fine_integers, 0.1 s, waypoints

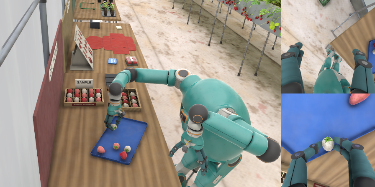R 540 -112 54, 0 0 -100, 89 46 0, 26, tips 0 -23 146, 12 20 147, -12 20 147. L 377 412 225, 0 0 -100, 59 -81 0, 126, tips 0 75 145, 12 -74 147, -12 -74 147. Camera 905 1157 1027, -32 -81 -50, -94 32 8
54020,-11219,5411,16384,26802,29,2637,0,-2327,14570,1151,1998,14712,-1152,2042,14697,37654,41234,22540,29812,9791,-18,12610,0,7514,14545,1151,-7404,14655,-1151,-7404,14655

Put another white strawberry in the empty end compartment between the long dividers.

52014,-15946,7655,19362,24777,-107,1190,0,-2048,14508,1152,1806,14653,-1152,1861,14643,37634,41145,22528,29842,9762,-19,12610,0,7514,14544,1152,-7404,14655,-1151,-7404,14655
